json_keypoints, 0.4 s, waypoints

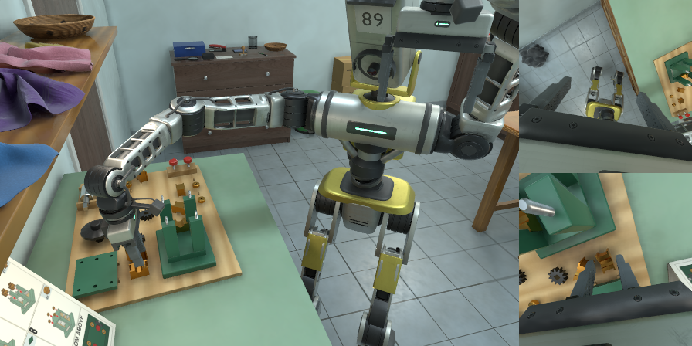R 515 -427 896, -11 10 -99, 82 58 -3, 36. L 392 94 1305, 0 0 -100, 0 -100 0, 110. Base. Camera 969 80 1486, -78 -35 -51, -40 91 0
{"right": {"points": [527.6, -438.9, 1014.6, 492.2, -443.0, 896.6, 537.7, -410.9, 895.0]}, "left": {"points": [392.0, 94.5, 1425.0, 392.1, 29.5, 1305.0, 392.1, 159.5, 1305.0]}, "base": [0.0, 0.0, 0.000]}

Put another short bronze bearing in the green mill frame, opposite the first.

{"right": {"points": [526.2, -433.1, 1016.9, 492.5, -424.5, 898.7, 547.8, -431.0, 895.7]}}
